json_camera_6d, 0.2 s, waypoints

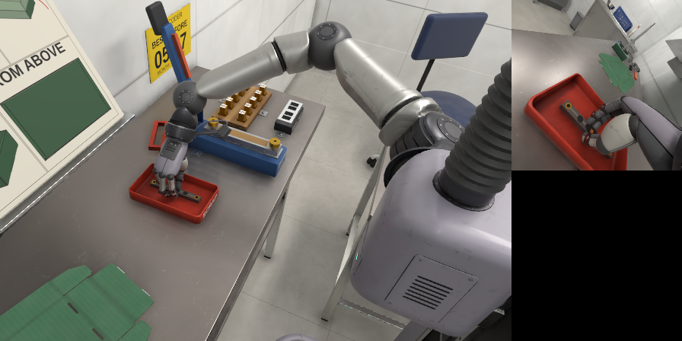R -177 41 840, -10 71 69, -38 62 -69, 12, tips 13 24 104, 20 49 106, 6 49 106, -9 36 48. Base. Camera 645, 10 -72 -69
{"arm": {"position": [-0.177, 0.041, 0.840], "rotation": [0.921, 0.329, -0.207, -0.376, 0.617, -0.691], "gripper": 0.012, "thumb": [0.013, 0.024, 0.104], "index": [0.020, 0.049, 0.106], "middle": [0.006, 0.049, 0.106], "ring": [-0.009, 0.036, 0.048]}, "base": [0.000, 0.000, 0.000]}

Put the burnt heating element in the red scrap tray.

{"arm": {"position": [-0.177, 0.041, 0.840], "rotation": [0.921, 0.329, -0.207, -0.376, 0.618, -0.691], "gripper": 0.021, "thumb": [0.013, 0.019, 0.104], "index": [0.020, 0.056, 0.106], "middle": [0.006, 0.056, 0.106], "ring": [-0.009, 0.035, 0.048]}, "base": [0.000, 0.000, 0.000]}
